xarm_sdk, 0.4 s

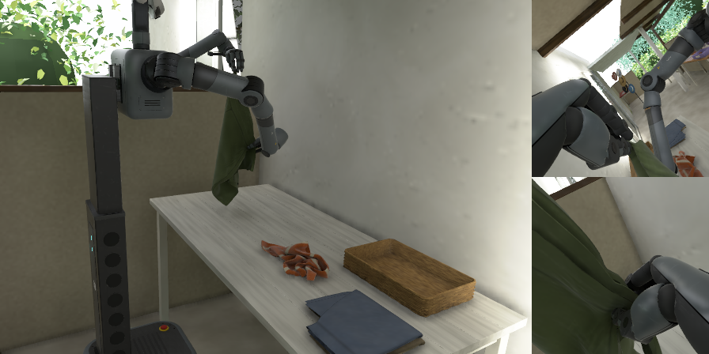R 560 62 1143, -55 69 -47, 79 61 -1, 0, tips 18 46 119, 25 61 125, 6 60 125, -13 54 121. L 511 133 1495, -7 -57 -82, 11 81 -58, 0, tips 14 -36 123, 24 -48 124, 6 -49 125, -13 -48 121. Base. Camera -393 -1690 1548, 50 83 -27, 86 -50 4
right.set_servo_cartesian([560.2, 62.3, 1142.8, -178.3, -61.8, 126.4])
right.set_gripper_position(0)
right.move_thumb(18.0, 46.1, 119.4)
right.move_index(24.8, 60.9, 124.7)
right.move_middle(5.6, 59.9, 124.9)
right.move_ring(-13.2, 53.7, 121.1)
left.set_servo_cartesian([510.5, 133.1, 1495.0, -144.7, 0.2, 172.6])
left.set_gripper_position(0)
left.move_thumb(13.8, -35.7, 123.0)
left.move_index(23.6, -48.3, 124.2)
left.move_middle(5.6, -49.1, 125.1)
left.move_ring(-12.6, -47.6, 121.3)
base.move(0.0, 0.0, 0.0)

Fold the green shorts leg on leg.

right.set_servo_cartesian([561.7, 56.9, 1144.4, -179.9, -61.0, 127.3])
right.move_thumb(21.1, 70.0, 106.2)
right.move_index(22.8, 38.0, 114.7)
right.move_middle(5.6, 47.0, 118.7)
right.move_ring(-13.3, 53.8, 121.0)
left.set_servo_cartesian([511.9, 136.2, 1494.8, -144.7, 0.2, 173.6])
left.move_thumb(21.5, -73.0, 104.2)
left.move_index(21.6, -25.6, 112.3)
left.move_middle(5.6, -36.9, 118.2)
left.move_ring(-12.2, -48.3, 121.3)
